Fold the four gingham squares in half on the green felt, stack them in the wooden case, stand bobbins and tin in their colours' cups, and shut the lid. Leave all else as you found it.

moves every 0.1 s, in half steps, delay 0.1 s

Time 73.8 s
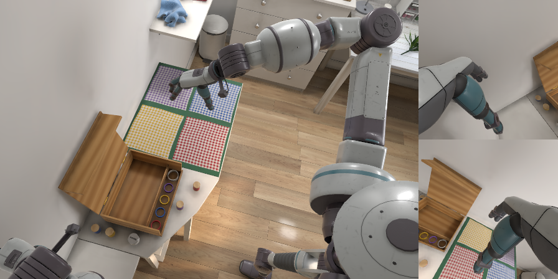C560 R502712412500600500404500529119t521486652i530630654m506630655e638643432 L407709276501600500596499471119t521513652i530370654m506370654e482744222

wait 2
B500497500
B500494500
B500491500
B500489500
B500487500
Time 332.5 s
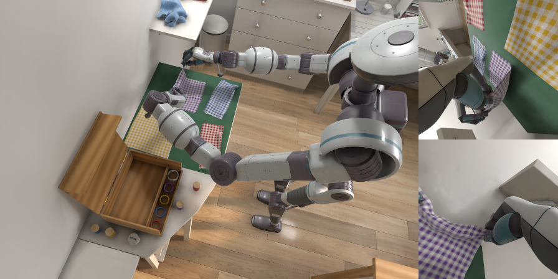C560 R492802541434574517429432519000t520552654i530567656m505561654e661781534 L480805492489542590406466504000t518453654i530440654m505438655e541769370

R487516504 L489520503504486493500
R490516504 L492518503503484491500
R492510503 L494512503503484491500
R496510501 L497512500503484491500
R497508500 L499510499504484493500
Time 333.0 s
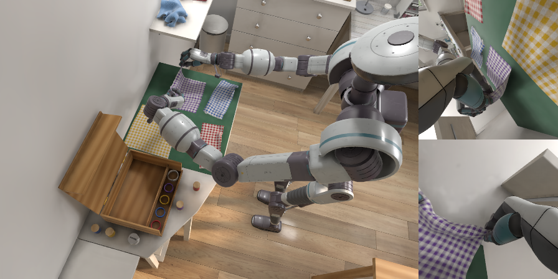C560 R489805542434573517429432518000t520552654i530567656m505561654e659783532 L477809493480540589404473491000t518453654i530440654m505438655e544773370

R500504500 L500506500504484493500
R503502500 L503502500503488494500
R507500498 L506502500
R514500497 L510500498
R520500494 L515500495
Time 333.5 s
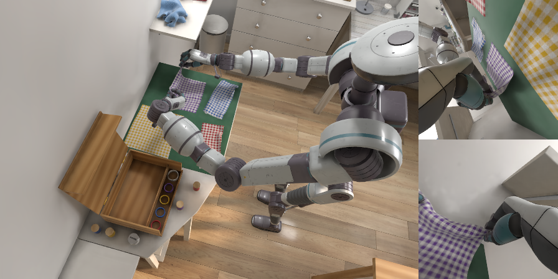C560 R490806542434573517429432518000t520552654i530567656m505561654e660784531 L477810492474540588404478481000t518453654i530440654m505438655e547777367

R527502492 L520500494
R528500491 L523500494
R528500491 L523500494501500501500
R527502492 L521500495500502503500
R525504491500500497500 L520504494497506506500
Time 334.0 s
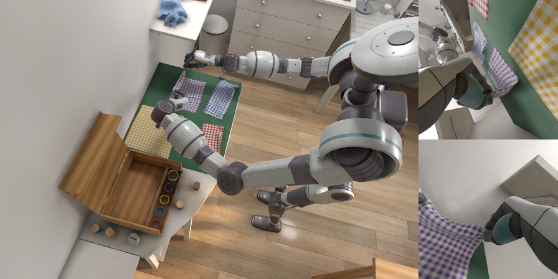C560 R497806540434573517429432518000t520552654i530567656m505561654e667785531 L482810491473539588405477481000t518453654i530440654m505438655e551781363

R525508491499500496500e523488514 L520504494497508509500
R527512492499500496500e523486514 L521508493496508510500
R530518492499500496500e526492508 L524512492496510510500
R528516491499500496500e526496502 L525510494496510510500
R528518491497498494500e524496501 L524516492496510510500
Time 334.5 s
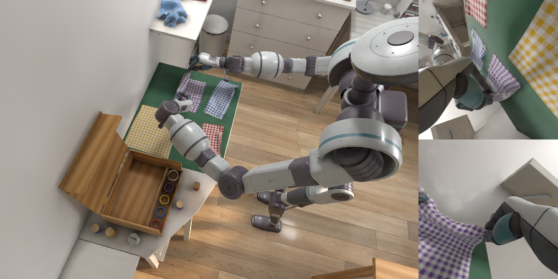C560 R504809538436575517427434519000t520552654i530567656m505561654e673783533 L488812489476540589406469489000t518453654i530440654m505438655e551782360

R525518491500498494500e521496501 L521514493496508510500
R525518494500500494500e520494502 L520512494496508510500
R524522492e520496502 L521514495497508509500
R523520494499500496500e518496501 L518512495497508509500
R523520494497500494500 L517512494496508507500
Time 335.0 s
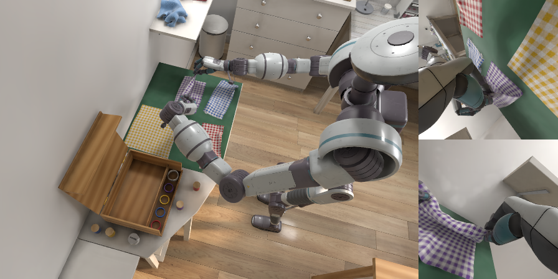C560 R510814536439578516425437519000t520552654i530567656m505561654e678782533 L493816488479541589408461496000t518453654i530440654m505438655e552784357

R523522494497500494500 L517512494496508507500
R520524494499500496500 L518514495497508509500
R520524494500500494500 L515514495496508510500
R517522494 L513514496496508510500
R515522495499500496500 L513512496496506507500
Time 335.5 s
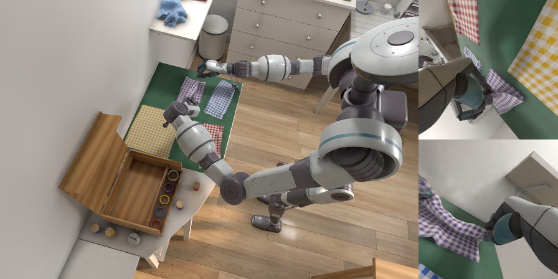C560 R516820535443581515422441520000t520552654i530567656m505561654e682782532 L498819487482542589411454504000t518453654i530440654m505438655e553784355

R513522496499500496500 L514514497497506506500
R511516497 L510508498499504504500
R508512497 L506506500499504504500
R504510499499500499500 L504506499
hold
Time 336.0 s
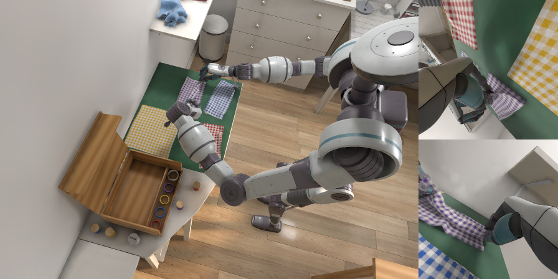C560 R519824534445582514421443521000t520552654i530567656m505561654e684782531 L500822486484543589414450509000t518453654i530441654m505438655e553784354

R500500500
hold
hold
R501500501
R503502500 L501500499
R504502501 L503500497
